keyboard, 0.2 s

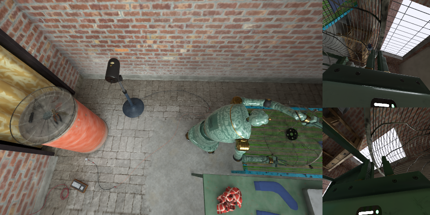R 1293 1727 68, 95 -22 -21, 11 -39 91, 32. L 1367 1272 352, 86 9 -50, 11 -99 0, 9. Base. Camera 2359, -4 91 40, 100 4 0

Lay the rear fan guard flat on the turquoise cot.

R> d7 r2 s2 L> x9
